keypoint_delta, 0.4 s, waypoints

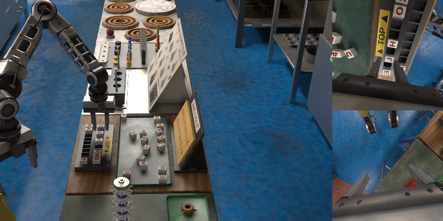R -386 790 1002, 0 100 0, 62 0 78, 110. L -227 959 1501, 1 100 0, -100 1 0, 35. Base. Camera 1020, 1 51 86, 100 -2 0

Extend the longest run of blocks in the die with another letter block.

R500500500 L565498507508499530490500471 B500500500
